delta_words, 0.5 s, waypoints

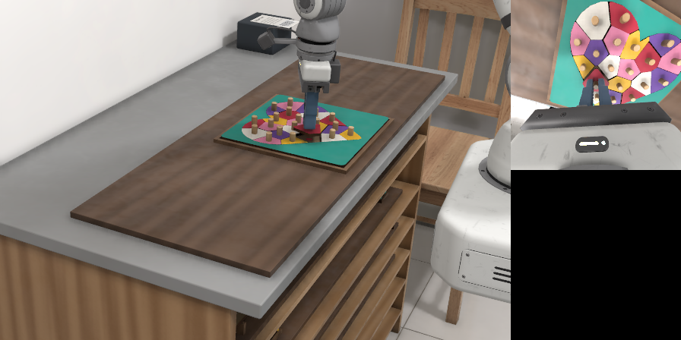R 122 564 1381, -1 100 0, -2 0 100, 9. Camera 617, 2 44 90, 100 -4 0

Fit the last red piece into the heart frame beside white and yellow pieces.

R down 9 tipaway 0 close 2
